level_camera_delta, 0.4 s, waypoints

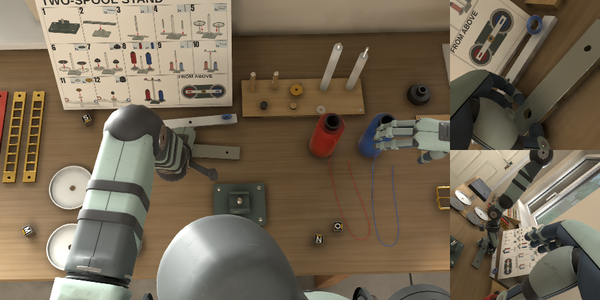R 303 862 313, -42 91 7, -89 -42 17, 81, tips 13 -10 103, 18 89 104, 3 90 105, -11 90 102. L -98 1172 430, 0 100 0, -8 0 -100, 17, tips 14 -18 91, 14 -58 92, 5 -37 54, -8 -34 49. Base. Camera 1935, -1 94 35, 100 1 0

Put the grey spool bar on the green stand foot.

R500500499 L520461479500498500485t501491497i502511496m500499499r500498499 B500500500
